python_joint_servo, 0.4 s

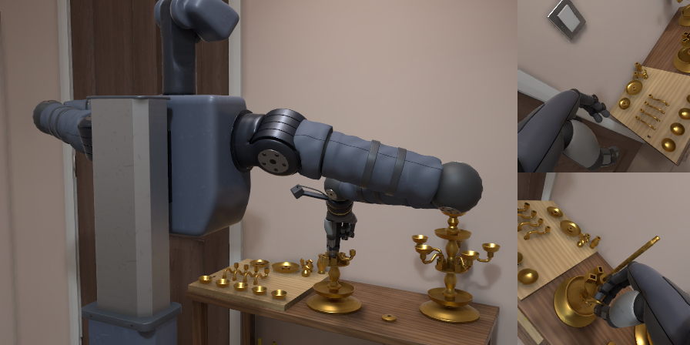R joints 40 74 -64 140 32 -59 61, 407 -217 171, 6 6 -100, 97 25 7, 3, tips 14 39 125, 23 57 125, 6 56 125, -10 43 56, -22 42 51. L joints 110 71 -98 127 -95 62 -151, 460 220 343, 0 0 -100, -86 50 0, 47, tips 15 -16 124, 24 -78 126, 7 -77 125, -10 -40 66, -22 -39 59. Torso joints 727. Base. Camera -876 -654 529, 89 45 -12, 45 -89 0
right.servo_j([0.702, 1.291, -1.111, 2.441, 0.552, -1.037, 1.057])
right.gripper.move(0.003)
right.move_thumb(0.014, 0.039, 0.125)
right.move_index(0.023, 0.057, 0.125)
right.move_middle(0.006, 0.056, 0.125)
right.move_ring(-0.010, 0.043, 0.056)
right.move_little(-0.022, 0.042, 0.051)
left.servo_j([1.927, 1.239, -1.716, 2.217, -1.660, 1.081, -2.629])
left.gripper.move(0.047)
left.move_thumb(0.015, -0.016, 0.124)
left.move_index(0.024, -0.078, 0.126)
left.move_middle(0.007, -0.077, 0.125)
left.move_ring(-0.010, -0.040, 0.066)
left.move_little(-0.022, -0.039, 0.059)
torso.move(0.727)
base.move(0.000, 0.000, 0.000)

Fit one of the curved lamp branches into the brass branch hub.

right.servo_j([0.835, 1.234, -1.006, 2.355, 0.698, -1.250, 1.130])
right.gripper.move(0.000)
right.move_thumb(0.016, 0.056, 0.119)
right.move_index(0.022, 0.049, 0.123)
right.move_middle(0.005, 0.048, 0.121)
right.move_little(-0.021, 0.041, 0.052)
left.servo_j([1.928, 1.240, -1.716, 2.218, -1.661, 1.081, -2.628])
left.move_ring(-0.010, -0.040, 0.065)
